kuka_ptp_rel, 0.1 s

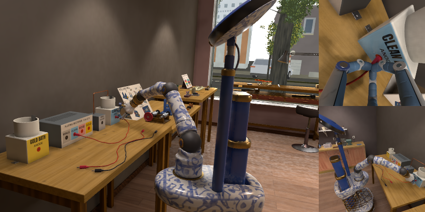R joints 66 42 12 69 31 37 1, 514 -552 911, 66 -25 -71, 2 -94 35, 0, tips 0 -9 134, 5 3 130, -8 7 134. Torso joints 383. Base. Camera 207 1230 1374, 1 -98 -20, -100 -2 4

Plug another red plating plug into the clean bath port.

GRIP(15.3)
SET_thumb({thumb_x 0.0, thumb_y -7.1, thumb_z 1.9})
SET_index({index_x 8.1, index_y 4.0, index_z 2.0})
SET_middle({middle_x -9.0, middle_y 5.0, middle_z 3.0})
